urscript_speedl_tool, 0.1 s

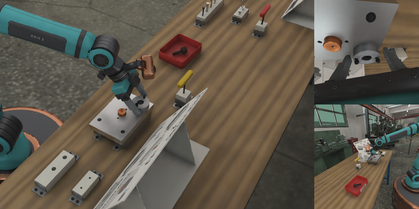R -40 963 905, 48 87 -12, 25 -1 97, 77. Camera 1041, 1 73 68, 100 -2 0

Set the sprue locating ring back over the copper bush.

speedl(in_tool([0.005, -0.003, -0.009, 0.00, 0.02, 0.00]), a=5)
rq_move(170)
